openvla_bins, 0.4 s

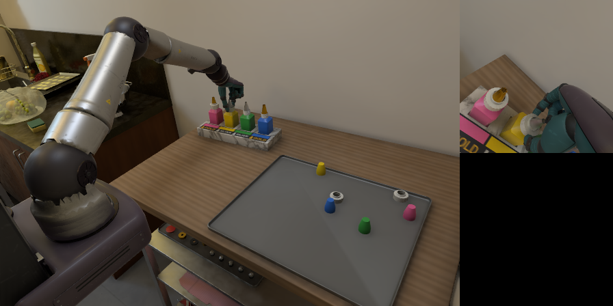R 2 -182 1245, 12 85 51, 50 -50 71, 21, tips 14 22 124, 16 69 126, 6 45 69, -10 42 62, -22 41 56. Base. Camera 627, -11 -84 -53

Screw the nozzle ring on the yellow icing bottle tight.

128 128 128 128 128 128 48 115 131 128 140 124 128 128 128 128 128 128 128 128 128 128 128 128 128
